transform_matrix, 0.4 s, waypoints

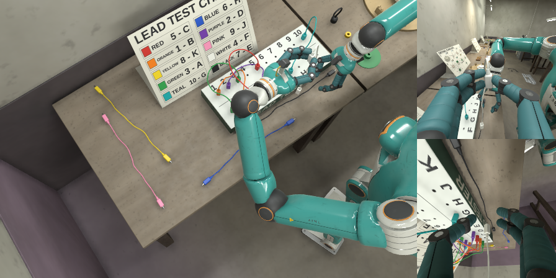R 429 -107 114, 21 38 -90, -88 47 0, 35, tips 0 -27 146, 12 26 147, -12 26 147. L 471 8 373, -18 -97 -14, -98 18 0, 9, tips 0 17 144, 12 -10 146, -12 -8 147. Base. Camera 320 608 1351, 21 -24 -95, -77 -64 0
right matrix: -0.425 -0.880 0.211 0.429 -0.792 0.474 0.384 -0.107 -0.438 -0.004 -0.899 0.114; gripper: 0.035; thumb: 0.000 -0.027 0.146; index: 0.012 0.026 0.147; middle: -0.012 0.026 0.147
left matrix: -0.022 -0.984 -0.178 0.471 -0.138 0.179 -0.974 0.008 0.990 0.003 -0.139 0.373; gripper: 0.009; thumb: 0.000 0.017 0.144; index: 0.012 -0.010 0.146; middle: -0.012 -0.008 0.147
base: 0.000 0.000 0.000

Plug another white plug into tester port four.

right matrix: -0.284 -0.950 0.128 0.461 -0.855 0.312 0.416 -0.064 -0.435 0.009 -0.901 0.106; gripper: 0.028; thumb: 0.000 -0.022 0.146; index: 0.012 0.022 0.147; middle: -0.012 0.022 0.147
left matrix: -0.022 -0.984 -0.178 0.471 -0.137 0.179 -0.974 0.009 0.990 0.003 -0.139 0.373; gripper: 0.000; thumb: 0.000 0.007 0.141; index: 0.012 -0.003 0.144; middle: -0.012 -0.001 0.143
